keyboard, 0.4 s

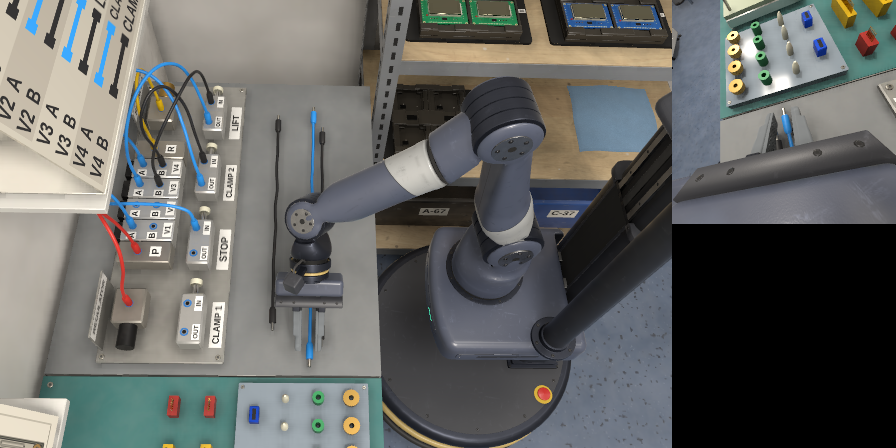R -7 1031 330, -1 68 -73, -100 0 1, 23. Base. Camera 1073, 3 88 48, 100 -4 0

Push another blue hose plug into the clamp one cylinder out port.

> d2 f5 w2
